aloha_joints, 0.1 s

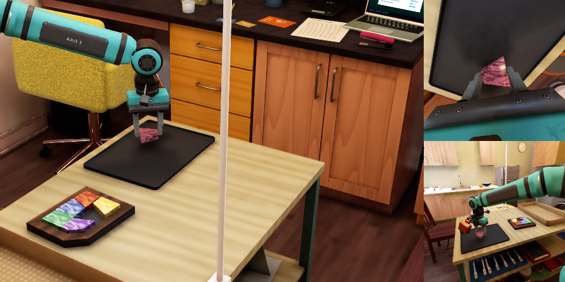R joints -54 -5 114 0 71 -96, 368 425 877, 0 0 -100, -49 -87 0, 54. Camera 1722 -615 1741, -64 61 -46, 68 73 2
[-0.946, -0.094, 1.993, 0.000, 1.244, -1.680, 0.49]

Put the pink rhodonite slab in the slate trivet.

[-0.864, -0.125, 1.973, 0.004, 1.305, -1.658, 0.46]
